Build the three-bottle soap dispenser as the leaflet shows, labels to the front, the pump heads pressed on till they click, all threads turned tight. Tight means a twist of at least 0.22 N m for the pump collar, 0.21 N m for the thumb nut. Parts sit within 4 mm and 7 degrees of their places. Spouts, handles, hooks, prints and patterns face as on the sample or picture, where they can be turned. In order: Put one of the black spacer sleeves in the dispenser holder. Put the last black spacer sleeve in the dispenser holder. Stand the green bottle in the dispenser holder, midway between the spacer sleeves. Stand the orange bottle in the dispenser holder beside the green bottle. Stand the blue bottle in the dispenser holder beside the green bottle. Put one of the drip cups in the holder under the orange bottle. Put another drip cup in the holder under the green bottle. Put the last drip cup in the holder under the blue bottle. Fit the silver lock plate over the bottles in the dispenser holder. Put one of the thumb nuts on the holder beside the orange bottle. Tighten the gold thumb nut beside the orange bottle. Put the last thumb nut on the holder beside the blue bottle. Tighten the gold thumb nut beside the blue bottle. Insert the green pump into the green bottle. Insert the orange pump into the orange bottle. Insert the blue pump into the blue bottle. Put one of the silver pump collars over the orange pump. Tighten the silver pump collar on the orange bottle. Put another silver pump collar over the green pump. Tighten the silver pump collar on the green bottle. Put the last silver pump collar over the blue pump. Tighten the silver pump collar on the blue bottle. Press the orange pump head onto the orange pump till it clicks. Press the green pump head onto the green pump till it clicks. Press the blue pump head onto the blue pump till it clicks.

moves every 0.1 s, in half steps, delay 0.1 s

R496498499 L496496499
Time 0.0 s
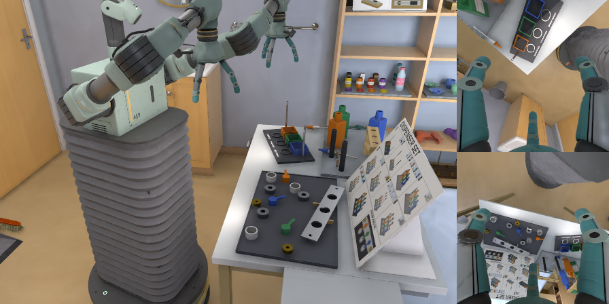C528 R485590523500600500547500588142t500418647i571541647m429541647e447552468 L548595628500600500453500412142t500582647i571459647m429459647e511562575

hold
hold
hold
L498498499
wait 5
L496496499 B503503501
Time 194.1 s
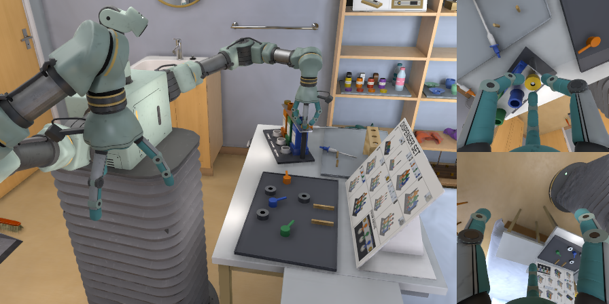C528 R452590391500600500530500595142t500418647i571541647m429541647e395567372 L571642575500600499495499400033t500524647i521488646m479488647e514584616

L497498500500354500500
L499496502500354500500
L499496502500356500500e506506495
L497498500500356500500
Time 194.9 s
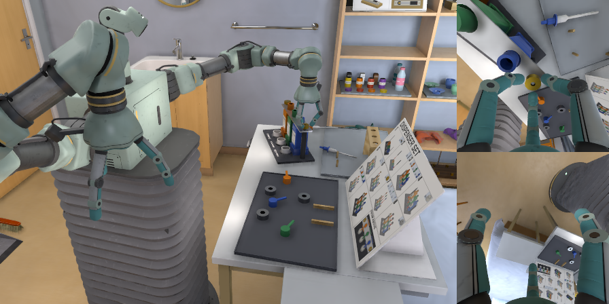C528 R452590391500600500530500595142t500418647i571541647m429541647e395567372 L571642575500600500600500506033t500524647i521488646m479488647e514588617

L497498500500354500500
L499498502499354502500
L499498502499354502500
L499498502499356502500
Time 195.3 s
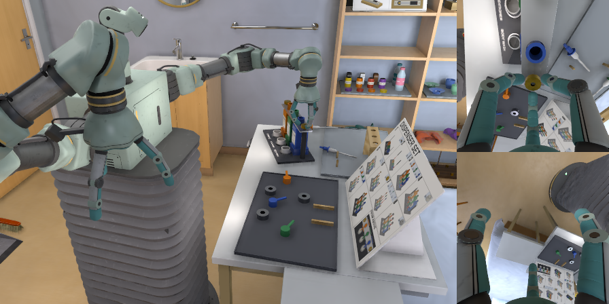C528 R452590391500600500530500595142t500418647i571541647m429541647e395567372 L571642575500600499562500578033t500524647i521488646m479488647e514591616

L498498499500356500500
L498498499500356500500
L497498500500356500500
L497496500500356500500
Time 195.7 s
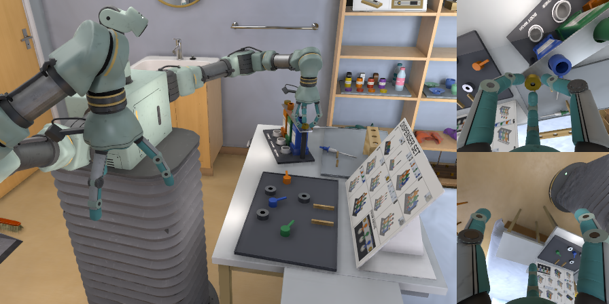C528 R452590391500600500530500595142t500418647i571541647m429541647e395567372 L571642575500600500483500599033t500524647i521488646m479488647e515595616

L497498500500356500500
L497498500499360502500t500496500i497502500m504502500
L497504500500386500500t500495500
L499510502500422500500t500495500i497502500m504502500
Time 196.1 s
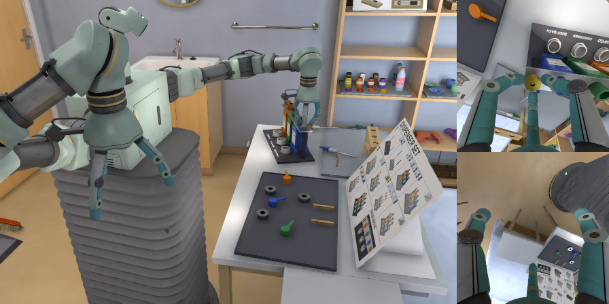C528 R452590391500600500530500595142t500418647i571541647m429541647e395567372 L571643575500600500418500557028t500522647i519489646m481489647e515598616

L497510500500472500500t500495500i496502500m501500500
L498506499500516500500t500499499i499500500m501501499
L498500499500568500500t500494497i494504497m508504496
L500500500500606500500t500490495i488508494m514508493
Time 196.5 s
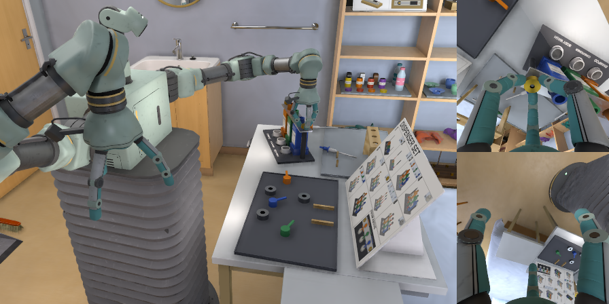C528 R452590391500600500530500595142t500418647i571541647m429541647e395567372 L571644575500600500417500556025t500520647i518489646m481490646e515599616

L500498500500632500500t500487494i485510492m518509491
L497498500500642500500m517508492
L497498500500644500500m517507492
L497498500500644500500
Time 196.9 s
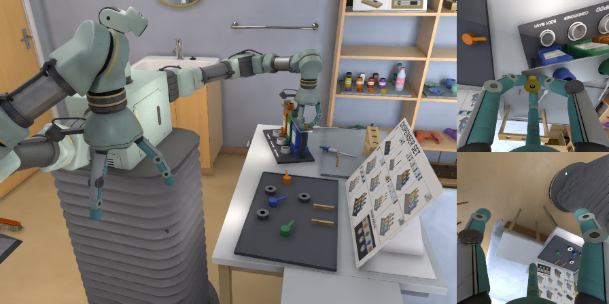C528 R452590391500600500530500595142t500418647i571541647m429541647e395567372 L571644575500600500480500598023t500519646i517490646m483491646e515595616

L497498500500644500500
L497498500498644499500
L497498500498646499500
L497498500500646500500
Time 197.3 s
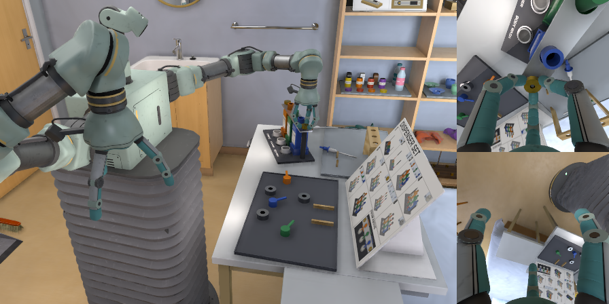C528 R452590391500600500530500595142t500418647i571541647m429541647e395567372 L572644575500600500560500580023t500519646i517490646m483491646e514593616

L497498500501644498500
L497498500501644498500
L496498502500644500500m517506492
L496498502500646500500
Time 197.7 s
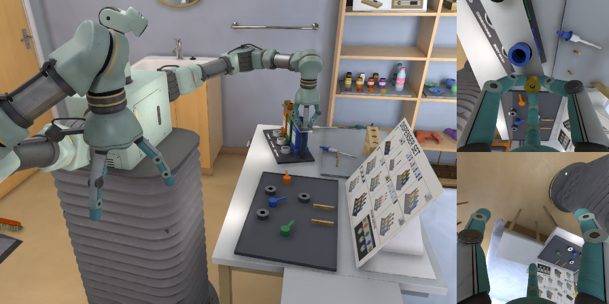C528 R452590391500600500530500595142t500418647i571541647m429541647e395567372 L571644575500600500600500509023t500519646i517490646m483491646e514590616

L496498502500644500500
L496498502500644500500
L498498503500644500500
L499498502500646500500i486510492m517505493
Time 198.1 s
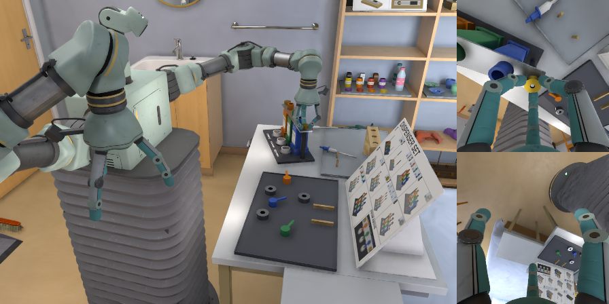C528 R452590391500600500530500595142t500418647i571541647m429541647e395567372 L571644575500600500574500433023t500519646i517490646m483491646e514587616

L499498502498646499500
L499498502498646499500
L499498502498644499500
L499498502500644500500t500489495i487508493m514504493
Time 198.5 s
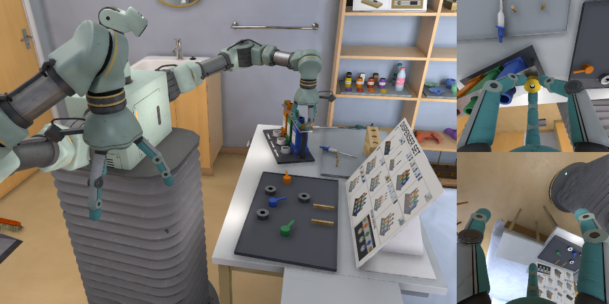C528 R452590391500600500530500595142t500418647i571541647m429541647e395567372 L571644575500600500499500400023t500519646i518490646m483490646e514585616

L499498502501644498500t500488495i486509492m515505493
L499498502501646498500i485509491m516506492
L499498502500646500500
L499498502500640500500t500491496i488507494m512505494
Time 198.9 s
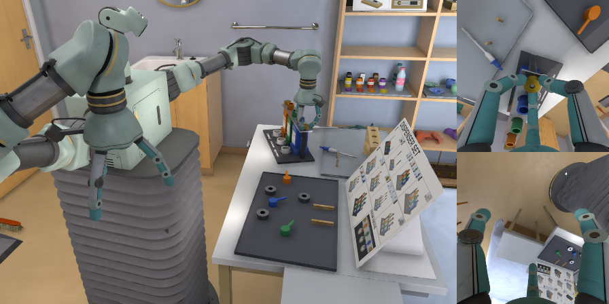C528 R452590391500600500530500595142t500418647i571541647m429541647e395567372 L571644575500600500425500434022t500519646i518490646m483491646e513583616

L500498500500614500500t500497499i496503499m504501499
L499498502498582499500t500501500i501501500m500498500
L500498500498546499500t500502500i502500500m499498500
Lt500503500i503499500m498498500
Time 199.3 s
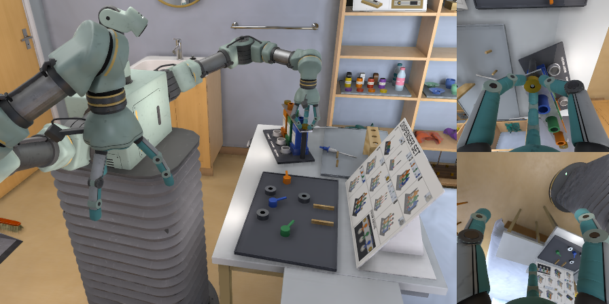C528 R452590391500600500530500595142t500418647i571541647m429541647e395567372 L571644575500600500402500483026t500521647i519489646m481490647e513582616

hold
L497498500
Lt500501500m499499500
Lt500501500
Lt500501500
L499496502500498500500t500501500
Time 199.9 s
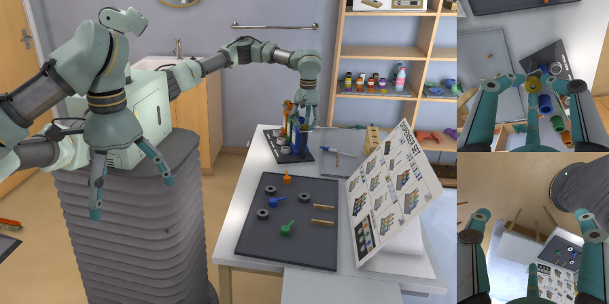C528 R452590391500600500530500595142t500418647i571541647m429541647e395567372 L571644575501600500401501485031t500524647i521488646m479488647e513582616

L499490502499484502500t500501500
L499484502499464502500i501499500
L497484500500426500500
L497490500500392500500
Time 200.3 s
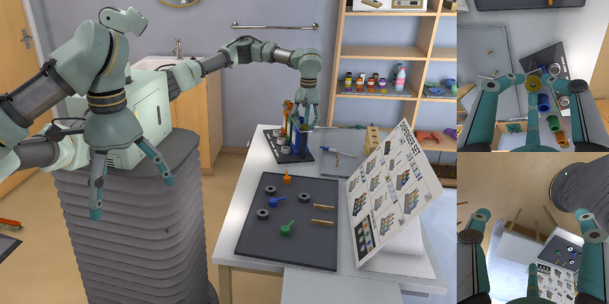C528 R452590391500600500530500595142t500418647i571541647m429541647e395567372 L571643575500600500405500468032t500524647i521488646m479488647e513581616

L497496500500368500500
L499498502500360500500
L499498502500356500500
L499498502500356500500
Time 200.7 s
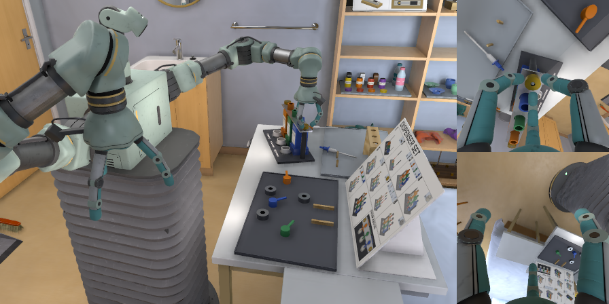C528 R452590391500600500530500595142t500418647i571541647m429541647e395567372 L571643575500600500455500411033t500524647i522488646m479488647e513583616

L497498500500356500500
L497498500500356500500
L497498500500356500500
L497498500500354500500e506508495
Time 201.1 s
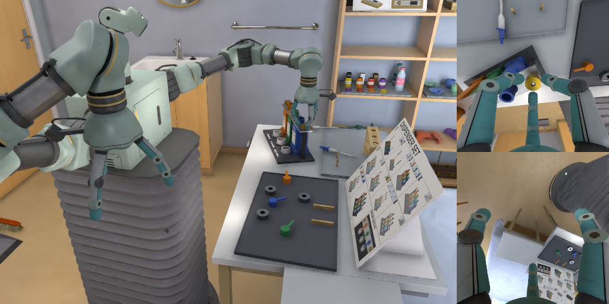C528 R452590391500600500530500595142t500418647i571541647m429541647e395567372 L571643575500600500536500407033t500524647i522488646m479488647e514586616

L497496500500354500500
L497496500500356500500
L497496500500356500500
L497498500500356500500
